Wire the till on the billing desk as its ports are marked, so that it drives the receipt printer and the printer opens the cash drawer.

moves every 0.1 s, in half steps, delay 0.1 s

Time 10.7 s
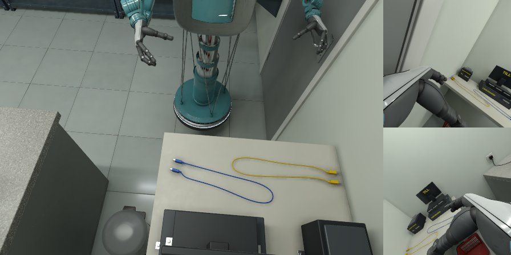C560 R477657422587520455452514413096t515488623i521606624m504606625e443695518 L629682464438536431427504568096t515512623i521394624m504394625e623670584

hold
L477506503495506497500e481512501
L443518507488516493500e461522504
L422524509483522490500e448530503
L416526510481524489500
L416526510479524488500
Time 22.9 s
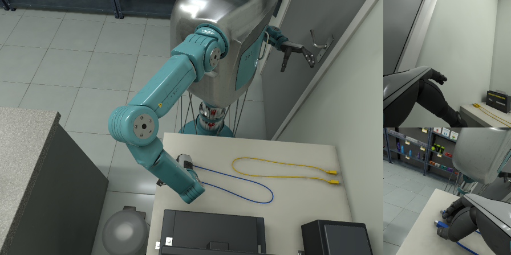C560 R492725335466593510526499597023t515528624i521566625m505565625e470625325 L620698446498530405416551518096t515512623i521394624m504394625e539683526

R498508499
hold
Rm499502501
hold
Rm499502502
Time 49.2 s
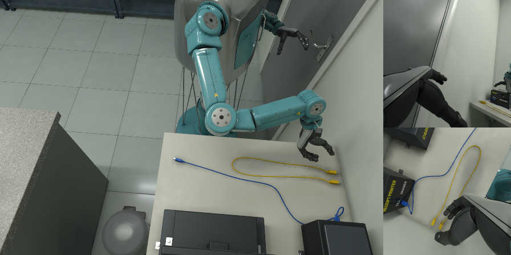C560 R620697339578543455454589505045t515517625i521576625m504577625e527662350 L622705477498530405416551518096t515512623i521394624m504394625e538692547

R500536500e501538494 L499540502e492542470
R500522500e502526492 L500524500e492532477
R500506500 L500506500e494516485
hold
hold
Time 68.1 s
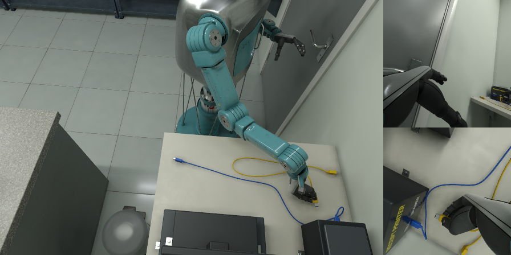C560 R616716306584536460464593506006t519552618i521574628m504572625e547697380 L622712477498530405416551518096t515512623i521394624m504394625e536699541

R499508453488510516500
R498504455492506509500
R497502464
R498500478
hold
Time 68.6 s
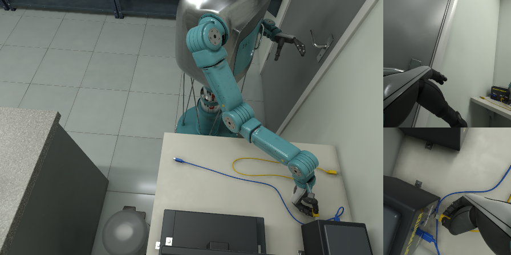C560 R616718295578541453455589503006t519552618i521574628m504572625e549692374 L622712477498530405416551518096t515512623i521394624m504394625e536699541

hold
hold
R499502497503504495500
R498502495504506489500
R498502495503504490500
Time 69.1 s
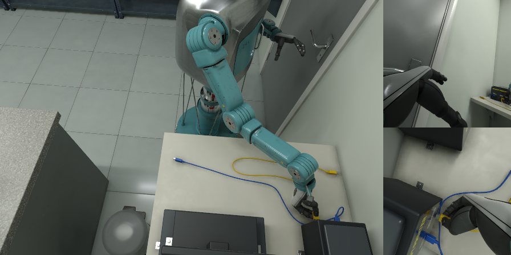C560 R616718294579538451459591505006t519552618i521574628m504572625e549692374 L622712477498530405416551518096t515512623i521394624m504394625e536699541

R499500493
R499500493
R499498493
R498498492
R499498490
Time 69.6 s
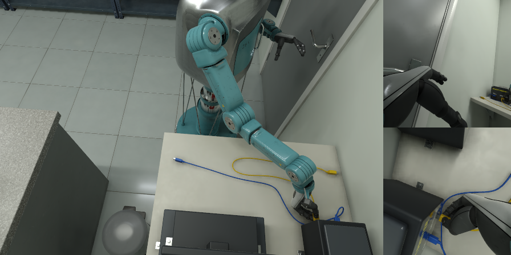C560 R615718293579537451460592506006t519552618i521574628m504572625e549691374 L622712477498530405416551518096t515512623i521394624m504394625e536699541

hold
hold
hold
R502498492498510499500
R505498491498518499500
R502498492500504500500
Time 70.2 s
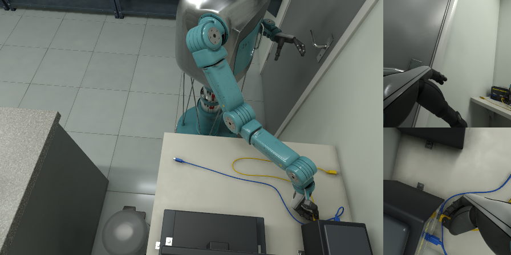C560 R615718292577537448461592508006t519552618i521574628m504572625e550690374 L622712477498530405416551518096t515512623i521394624m504394625e536699541

R496498491500486500500
R492498489498476499500
R492498489497478501500
R498498492497496501500e490498490
R503498495498514499500
